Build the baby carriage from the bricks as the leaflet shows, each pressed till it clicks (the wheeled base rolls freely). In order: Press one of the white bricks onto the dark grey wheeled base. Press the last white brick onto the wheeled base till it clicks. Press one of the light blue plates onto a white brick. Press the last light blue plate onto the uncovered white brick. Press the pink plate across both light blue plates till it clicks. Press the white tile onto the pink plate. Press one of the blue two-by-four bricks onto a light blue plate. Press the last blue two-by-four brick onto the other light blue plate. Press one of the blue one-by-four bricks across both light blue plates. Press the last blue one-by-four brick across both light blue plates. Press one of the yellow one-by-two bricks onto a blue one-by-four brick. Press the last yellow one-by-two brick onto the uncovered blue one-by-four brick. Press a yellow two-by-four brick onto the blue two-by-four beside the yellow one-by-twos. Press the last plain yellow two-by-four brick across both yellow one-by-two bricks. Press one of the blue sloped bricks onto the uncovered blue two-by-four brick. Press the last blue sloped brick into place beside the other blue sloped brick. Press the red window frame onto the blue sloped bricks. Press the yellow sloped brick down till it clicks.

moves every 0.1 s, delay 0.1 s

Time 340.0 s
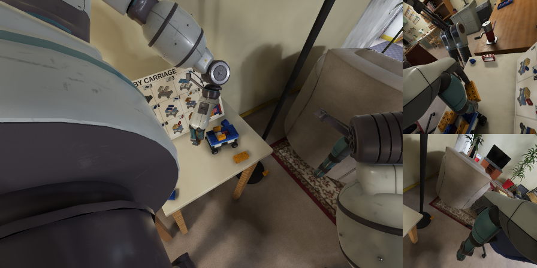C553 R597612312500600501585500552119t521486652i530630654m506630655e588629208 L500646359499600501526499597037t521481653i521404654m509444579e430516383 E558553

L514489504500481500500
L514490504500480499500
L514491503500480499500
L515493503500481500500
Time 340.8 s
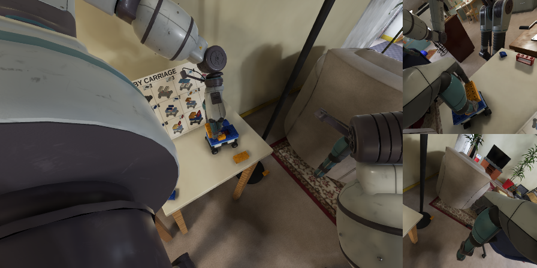C553 R597612312500600501585500552119t521486652i530630654m506630655e588629209 L512640362498600500471499596037t521481653i521404654m509444579e421519380 E558553

L501507501
hold
hold
hold
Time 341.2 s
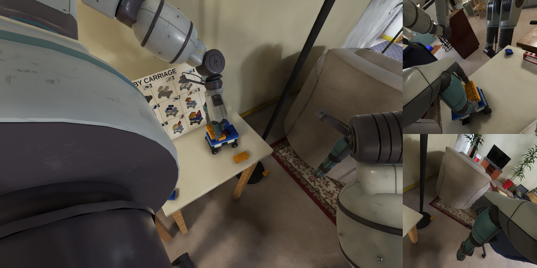C553 R597612312500600501585500552119t521486652i530630654m506630655e588629208 L513643362499600500465499594037t521481653i521404654m509444579e421520380 E558553

hold
L501505501500499501500
L501510502
L501513502
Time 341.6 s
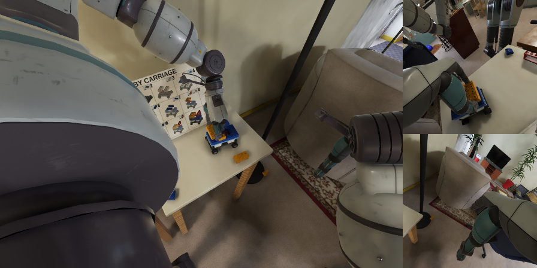C553 R597612312500600501585500552119t521486652i530630654m506630655e589629209 L513644363498600500464499593037t521481653i521404654m509444579e422520381 E558553

L500512501
L500509500
L500505500
L500502500
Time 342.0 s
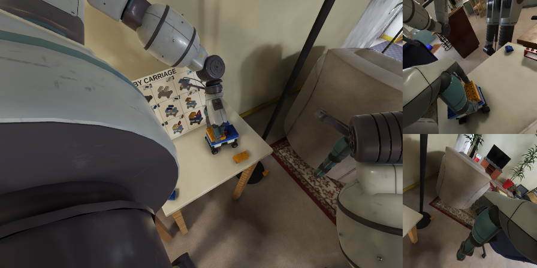C553 R597612312500600501585500552119t521486652i530630654m506630655e588629208 L514649363498600500464499593037t521481653i521404654m509444579e425521382 E558553

L500501500
hold
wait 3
L501500500500501500500
L501501500
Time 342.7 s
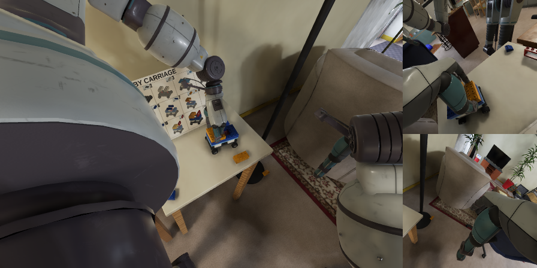C553 R597612312500600501585500552119t521486652i530630654m506630655e588629208 L513649363498600500464499593037t521481653i521404654m509444579e425521382 E558553

L501502500
L500502501
hold
hold
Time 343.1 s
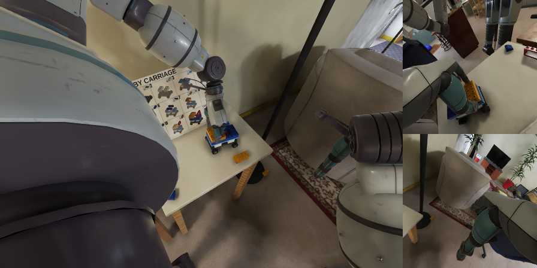C553 R597612312500600501585500552119t521486652i530630654m506630655e588629209 L514650363498600500465499594037t521481653i521404654m509444579e427521383 E558553

L499502500
L500504500
L500506500
L500508500
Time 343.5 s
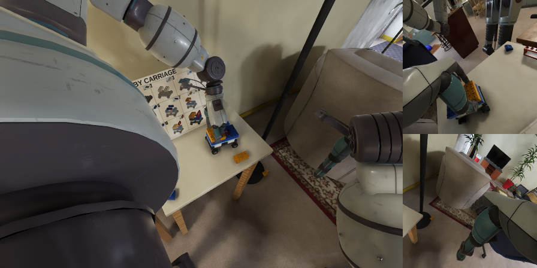C553 R597612312500600501585500552119t521486652i530630654m506630655e589629209 L514650363498600500465499594037t521481653i521404654m509444579e427521383 E558553

L499510500e505506502
L499511500e505506502
L498512500e505506502
L499510501
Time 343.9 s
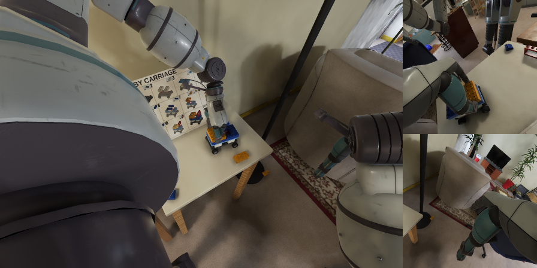C553 R597612312500600501585500552119t521486652i530630654m506630655e589629209 L514651363498600500465499594037t521482653i521405654m509444579e428522383 E558553

hold
hold
hold
L498507500
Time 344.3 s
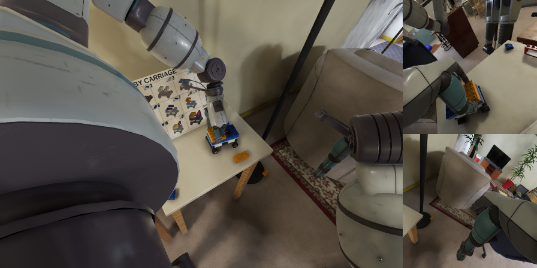C553 R597612312500600501585500552119t521486652i530630654m506630655e589629209 L514651364498600501465499594037t521482653i521405654m509444579e428522383 E558553

L498505500
L498503501
L499502501
hold
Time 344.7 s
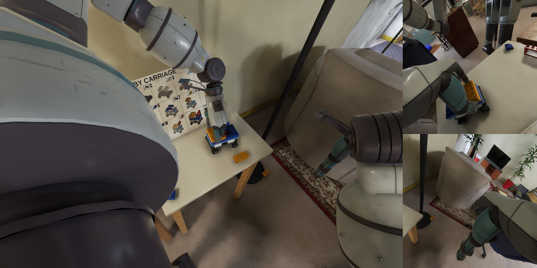C553 R597612312500600501585500552119t521486652i530630654m506630655e588629209 L514651363498600500465499594037t521482653i521404654m509444579e427522383 E558553

hold
hold
Lt501485498i502514498
Lt500501500i500501500
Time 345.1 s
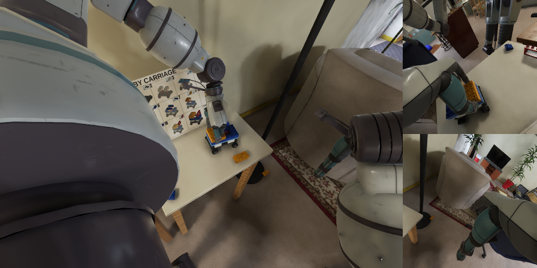C553 R597612312500600501585500552119t521486652i530630654m506630655e588629209 L514651363498600500465499594037t521482653i521404654m509444579e427522383 E558553

Li500499500
hold
Lt500501500
Li501500500
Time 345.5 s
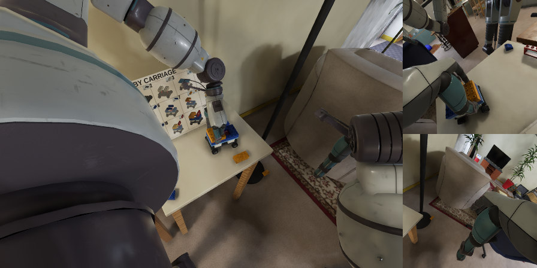C553 R597612312500600501585500552119t521486652i530630654m506630655e588629209 L514651363498600500465499594040t521484653i521402654m509444579e427522383 E558553

Lt500505500i500496500m500500501
Lt500506500i500492500m500501506
Lm500502509
Lt500502500i500497500m500502509
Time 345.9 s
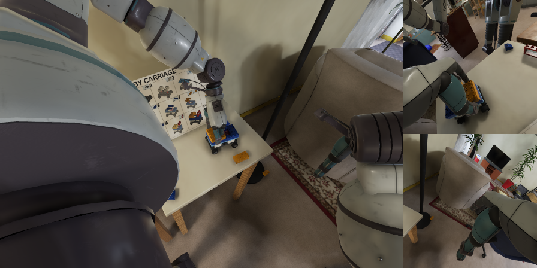C553 R597612312500600501585500552119t521486652i530630654m506630655e588629209 L514651363498600500465499594046t521487653i521398654m509445581e427522383 E558553

Lm500500507
Lm500499505
hold
hold
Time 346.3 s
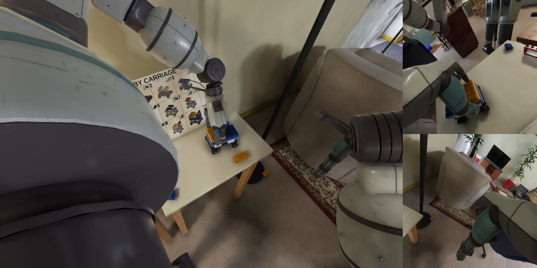C553 R597612312500600501585500552119t521486652i530630654m506630655e588629209 L514651363498600500465499594049t521490653i521394654m509446591e427522383 E558553

L500497500
L500493499
L500488499
L499486500
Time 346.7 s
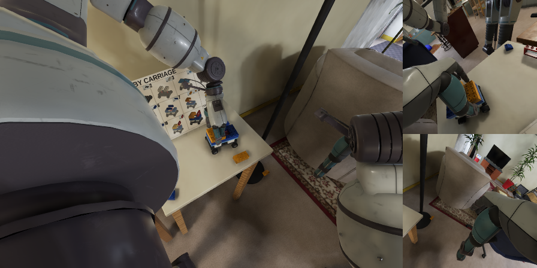C553 R597612312500600501585500552119t521486652i530630654m506630655e588629208 L514650363498600500465499594049t521490653i521394654m509445593e426522382 E558553

L499487500
L500490500
L501494500
L500498500
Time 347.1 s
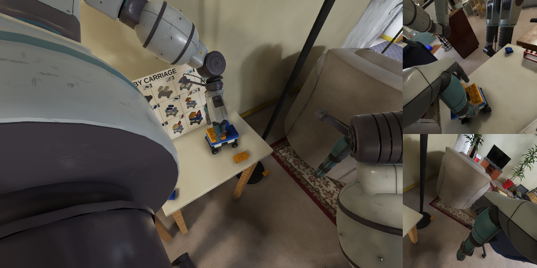C553 R597612312500600501585500552119t521486652i530630654m506630655e589629209 L514645363498600500465499594049t521490653i521394654m509445593e423521381 E558553

hold
hold
L501500501500500499500t500497500i500503500
L503500502500500498500t500494500i500506500
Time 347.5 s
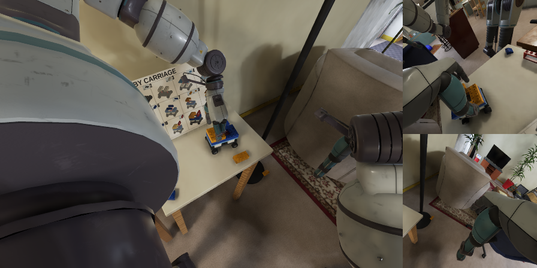C553 R597612312500600501585500552119t521486652i530630654m506630655e588629209 L514644363498600500465499594049t521490653i521395654m509445593e422521381 E558553

Li500506500
Lt500495500i500506500
Lt500496500i500505500
Lt500496500i500505500
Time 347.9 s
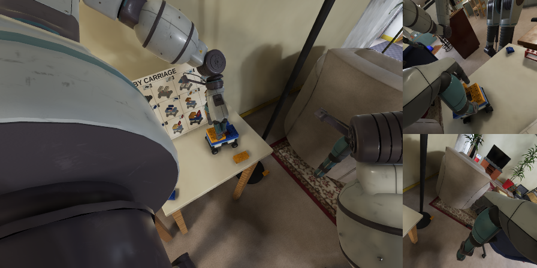C553 R597612312500600501585500552119t521486652i530630654m506630655e588629209 L515644364500600500465500594039t521483653i521402654m509445593e422521381 E558553

Lt500496500i500504500
Lt500496500i500504500
Li500504500
Lt500497500i500504500
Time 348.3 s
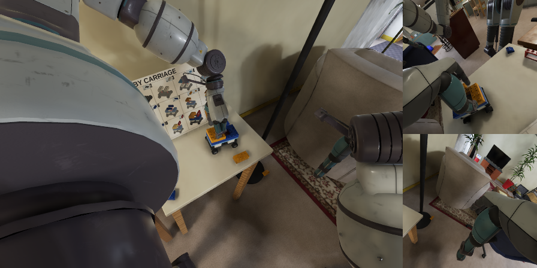C553 R597612312500600501585500552119t521486652i530630654m506630655e588629209 L515644364500600500465500594032t521479653i522407654m509445593e422521381 E558553

Lt500497500i500504500
Lt500496500i500504500
hold
Lt500496500i500503500
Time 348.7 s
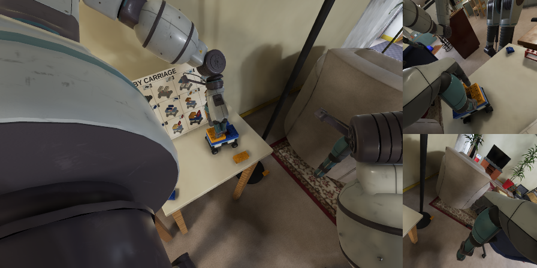C553 R597612312500600501585500552119t521486652i530630654m506630655e588629209 L515644364500600500465500594026t521475653i522412654m509445593e422521381 E558553

Li500503500
Lt500497500i500503500
Lt500497500i500503500
Lt500497500i500503500
Lt500496500i500503500
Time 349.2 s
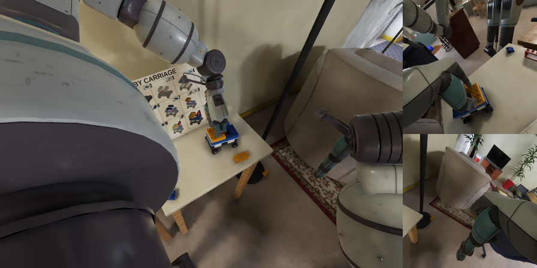C553 R597612312500600501585500552119t521486652i530630654m506630655e588629209 L515644364500600500465500594020t521471653i523415654m509445593e422521381 E558553

Li500504500
Lt500496500
Lt500496500i500504500
Li500504500
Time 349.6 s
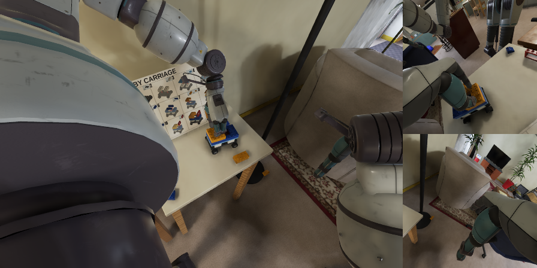C553 R597612312500600501585500552119t521486652i530630654m506630655e588629209 L515644364500600500465500594014t521467653i523419655m509445593e422521381 E558553

Lt500497500i500504500
Lt500497500i500504500
Lt500496500i501504500
Lt500496500i501504500
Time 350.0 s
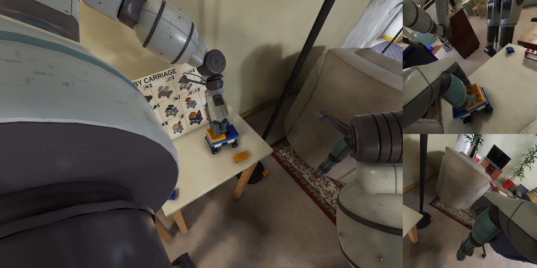C553 R597612312500600501585500552119t521486652i530630654m506630655e588629209 L515644364500600500465500594008t521463653i524424655m509445593e422521381 E558553

Lt500496500i501504500
Lt500496500i500504500
Lt500496500i500504500
Lt500496500i500504500
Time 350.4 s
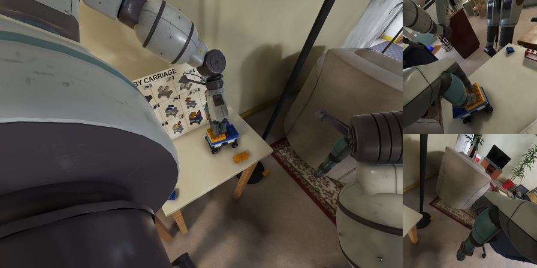C553 R597612312500600501585500552119t521486652i530630654m506630655e588629209 L515644364500600500465500594001t522458653i525429655m509445593e422521381 E558553

Lt500496500i501504500
Lt500496500i501504500
Lt499496500i500503500
L500501499t500496500
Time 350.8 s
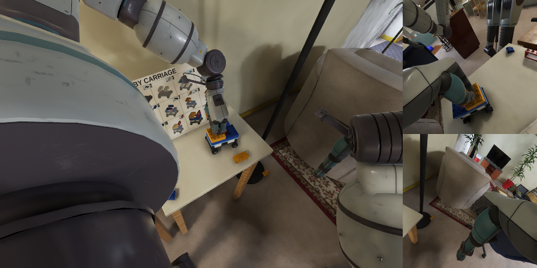C553 R597612312500600501585500552119t521486652i530630654m506630655e588629209 L515644364500600500465500594000t522453653i525434655m509445593e422521381 E558553

L500502499499501500500t500496500
L500502500t500494498i501507498m500500499
L500502501i501508498m500501496
L500503500t500497499i501505499
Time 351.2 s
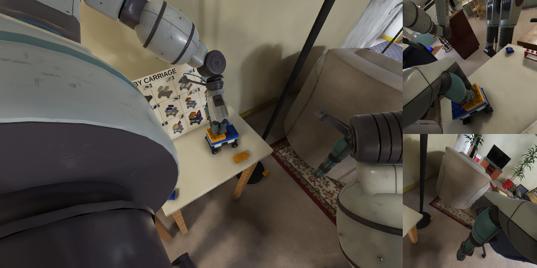C553 R597612312500600501585500552119t521486652i530630654m506630655e588629209 L514645363500600499465500594000t521451653i525434655m509445592e423522381 E558553

L500505500m500500496
L500505500m500500497
L500508500m500499497
L499512501t501490497i501508497m500500499
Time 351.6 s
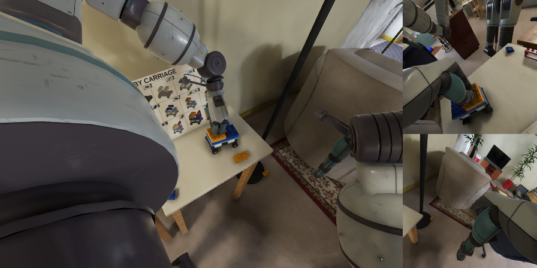C553 R597612312500600501585500552119t521486652i530630654m506630655e589629209 L515645363500600499466501594000t521452654i525436655m509446587e424522382 E558553

L499515501t502481494i503516494m500500499
L498517502t503474490i504523490m500500497
L497519502m500500496
Lm500500496
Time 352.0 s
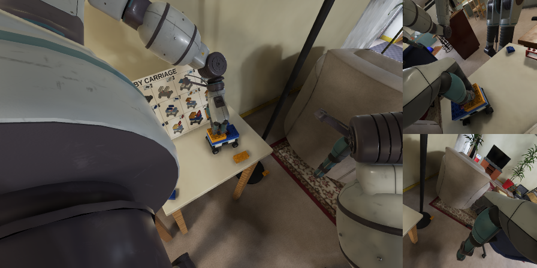C553 R597612312500600501585499552119t521486652i530630654m506630655e589629209 L516646364500600499466501594000t522454654i527439654m509446585e425522383 E558553

Lm500500497
Lm500499497
hold
hold
